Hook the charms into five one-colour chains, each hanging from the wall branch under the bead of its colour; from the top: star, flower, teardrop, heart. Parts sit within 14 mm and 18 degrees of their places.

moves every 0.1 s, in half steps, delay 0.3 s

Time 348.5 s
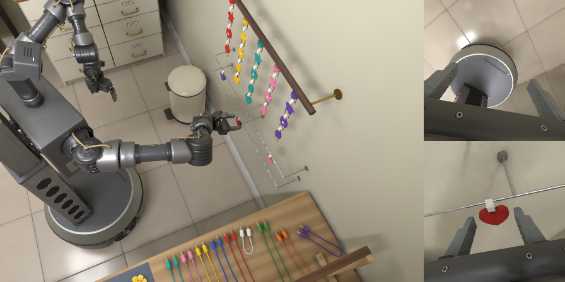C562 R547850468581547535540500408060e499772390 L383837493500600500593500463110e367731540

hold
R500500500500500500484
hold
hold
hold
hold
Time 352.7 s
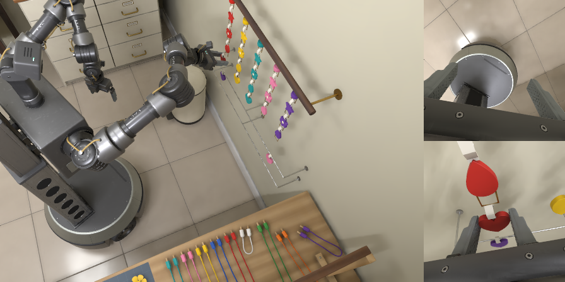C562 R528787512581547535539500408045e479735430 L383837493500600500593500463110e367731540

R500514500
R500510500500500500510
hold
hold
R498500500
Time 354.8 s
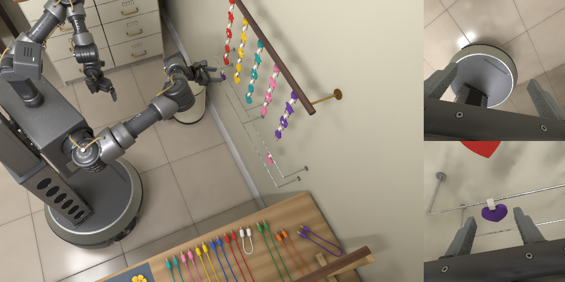C562 R522817513581547535540500408059e480752436 L383837493500600500593500463110e367731540

R498500500
R502502502
R517508509
R534514514
R536514514
R527510511
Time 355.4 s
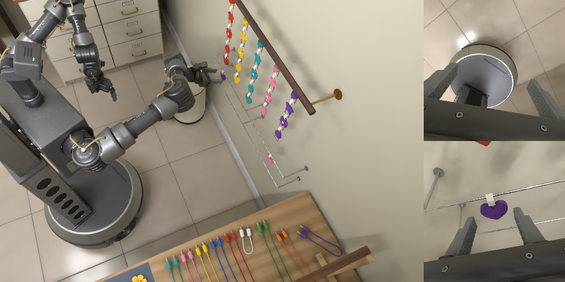C562 R522819514581547535540500408059e480754437 L383837493500600500593500463110e367731540

R513504504502500498500
R504500501
R500498500
R500498500500500500485
hold
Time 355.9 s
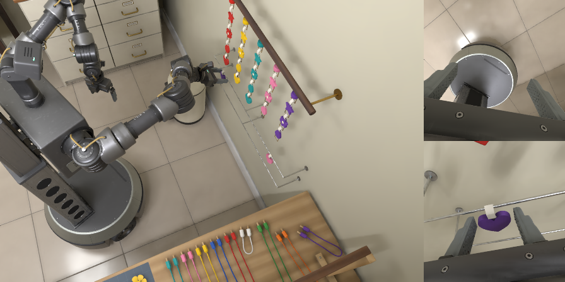C562 R529822516581547535540500408059e480757438 L383837493500600500593500463110e367731540

hold
hold
hold
hold
R500490500
R498482500
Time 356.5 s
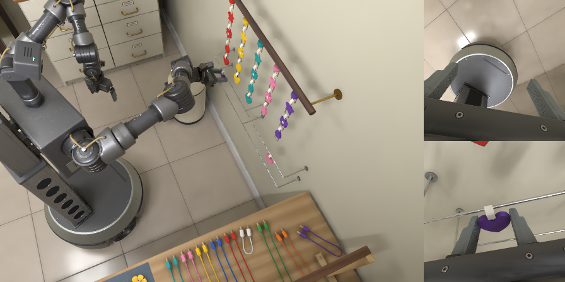C562 R529822516581546535540500408045e480757438 L383837493500600500593500463110e367731540

R492482497
R487490494
R477496490
R470498485
R470494475
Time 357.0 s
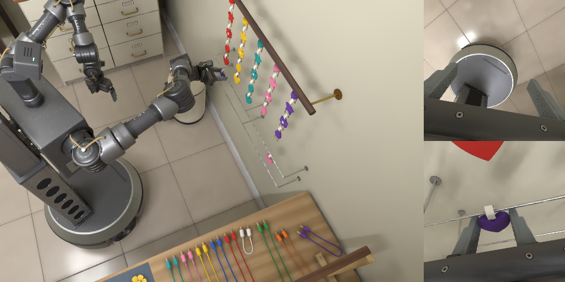C562 R528819516581546535540500408045e480756437 L383837493500600500593500463110e367731540

R480490464e509482483
R501484445
R523478427
R533476410
R539472399
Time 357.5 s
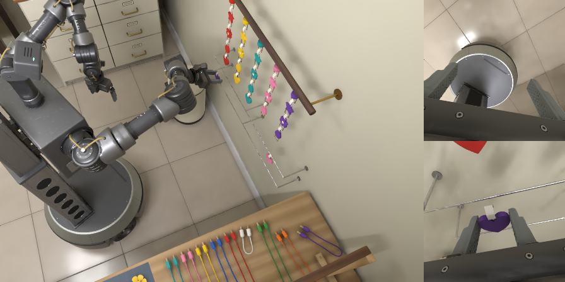C562 R522817510581546535540500408045e481753435 L383837493500600500593500463110e367731540

R542470396
R542470397
R542470396e527476385
R542472396e520478382
R544472398
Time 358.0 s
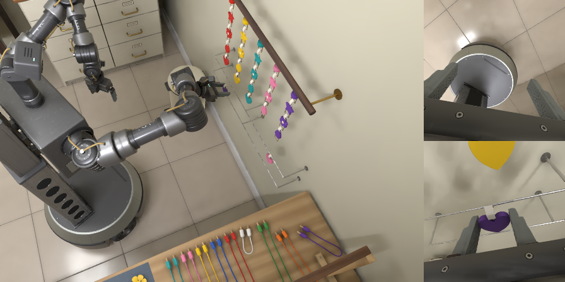C562 R531810485581546535540500408045e492746412 L383837493500600500593500463110e367731540

R543472400500500502500
R543470400
R546470398
R548470398
R548470398e478522381
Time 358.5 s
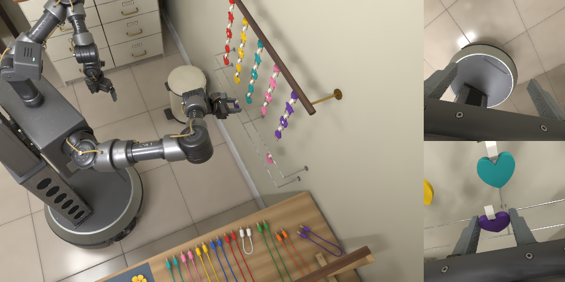C562 R542803458581547535540500408045e497743380 L383837493500600500593500463110e367731540

R548470398e472524390
R547470402e468530399
R547470402
R549470403
R546474410
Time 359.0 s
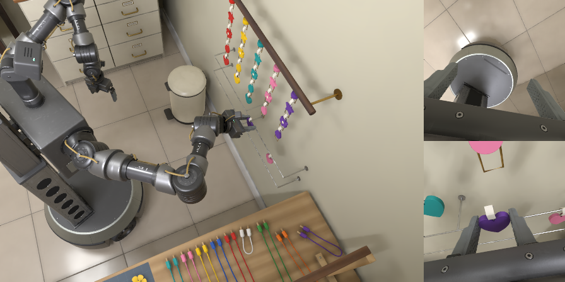C562 R555795431581547535539500408045e492748347 L383837493500600500593500463110e367731540

R537478423
R528482442
R521486461
R512494480
R503498492
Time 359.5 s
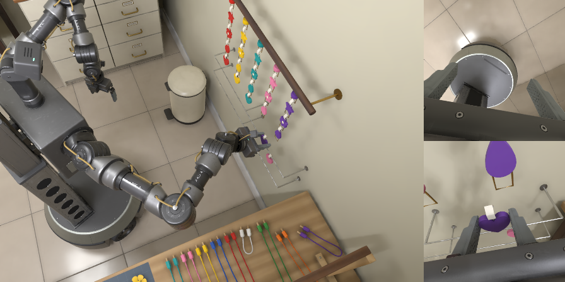C562 R566788409581547535540501408045e484757328 L383837493500600500593500463110e367731540

hold
hold
R519498509
R536498516
R536500516
R526502513
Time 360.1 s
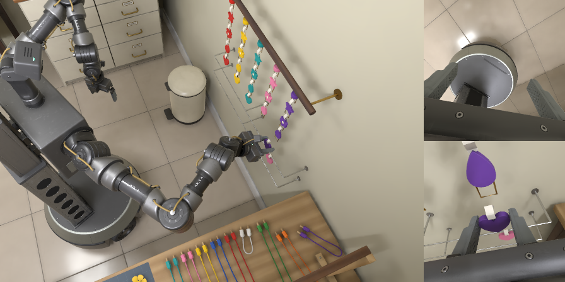C562 R568787405581547535540500408045e482759325 L383837493500600500593500463110e367731540

R513508506
R504516501
R500514498
R498510500500500500510
hold
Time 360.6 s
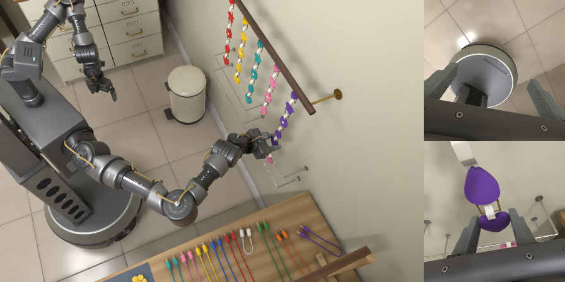C562 R575787408581547535540500408045e485756330 L383837493500600500593500463110e367731540

R500502500
R500500500
hold
hold
hold
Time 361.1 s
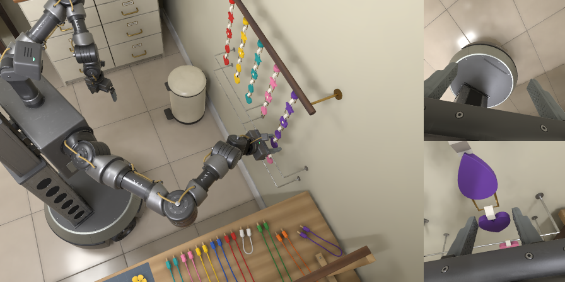C562 R575790408581547535540500408055e485757330 L383837493500600500593500463110e367731540

hold
R475502490
R455510480
R461532479
R482558487500500500505
R495582491498500500500
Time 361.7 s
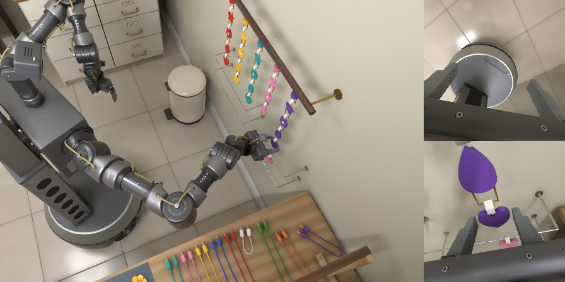C562 R572790406581547535540500408055e484758329 L383837493500600500593500463110e367731540

R499590492
R499582492
R501570492
R505554497
R504538499
